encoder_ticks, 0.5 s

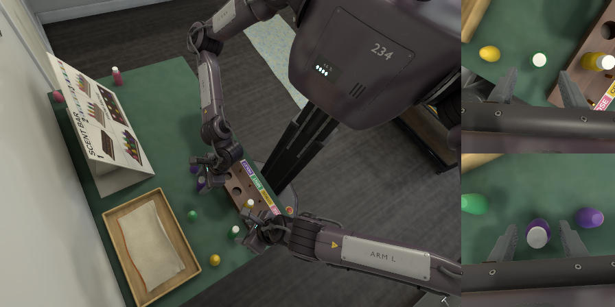R joints 10 38 -58 103 -28 -74 124, 361 -158 54, 28 -19 -94, -57 -82 0, 56. L joints 76 36 -118 101 -36 -11 67, 402 62 119, 6 -34 -94, -99 -17 0, 56. Torso joints 913. Base. Camera 639 52 909, -45 -22 -87, -66 74 15
2158,2485,1387,3214,1724,1211,3455,56,2912,2457,701,3200,1635,1922,2815,56,913,0,0,2048

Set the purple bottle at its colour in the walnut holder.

2169,2485,1370,3198,1740,1227,3450,25,2912,2458,701,3200,1635,1922,2815,56,913,0,0,2048
